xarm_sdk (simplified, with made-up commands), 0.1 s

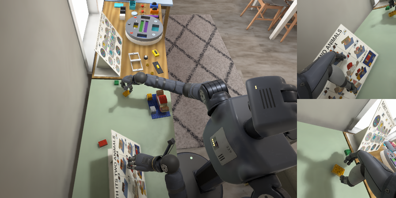R 389 -616 57, 0 0 -100, 52 -85 0, 43, tips 15 18 124, 24 76 125, 7 76 125, -10 40 66, -22 39 60. L 421 -60 202, 0 0 -100, -82 57 0, 96, tips 15 12 123, 21 -106 124, 4 -106 125, -13 -107 122, -28 -104 102. Base. Camera 533 179 1159, -20 -52 -83, -96 25 8
right.set_servo_cartesian([388.9, -616.4, 56.7, -179.9, -0.1, 31.5])
right.set_gripper_position(381)
right.move_thumb(14.7, 17.6, 124.0)
right.move_index(23.9, 75.8, 125.1)
right.move_middle(6.8, 75.5, 125.0)
right.move_ring(-9.7, 40.2, 65.7)
right.move_little(-21.6, 38.8, 59.7)
left.set_servo_cartesian([420.5, -60.5, 201.5, -180.0, 0.0, -124.8])
left.set_gripper_position(850)
left.move_thumb(15.1, 12.0, 123.1)
left.move_index(21.1, -105.7, 124.2)
left.move_middle(4.0, -106.2, 125.3)
left.move_ring(-12.5, -106.9, 121.6)
left.move_little(-28.1, -104.4, 102.2)
base.move(0.0, 0.0, 0.0)

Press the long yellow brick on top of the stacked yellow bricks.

right.set_servo_cartesian([388.5, -616.0, 53.7, -179.9, -0.1, 31.4])
right.set_gripper_position(382)
right.move_thumb(14.8, 17.6, 124.0)
right.move_index(23.9, 76.3, 125.1)
right.move_middle(6.8, 76.0, 124.9)
right.move_ring(-9.8, 40.3, 65.6)
right.move_little(-21.2, 39.3, 59.3)
left.set_servo_cartesian([420.5, -60.5, 201.7, -180.0, 0.0, -124.8])
base.move(0.1, 0.0, 0.0)
